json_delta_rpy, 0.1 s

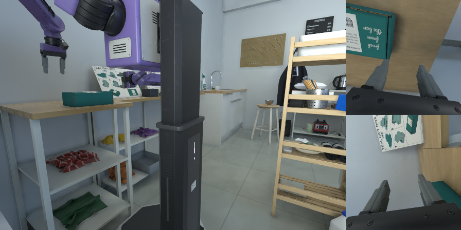R 434 -175 999, 99 -12 -5, -5 1 -100, 60. L 517 165 1042, 26 -4 -97, 14 99 0, 60. Base. Camera -438 606 975, 51 -84 -17, -85 -52 0

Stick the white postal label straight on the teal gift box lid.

{"done": true}
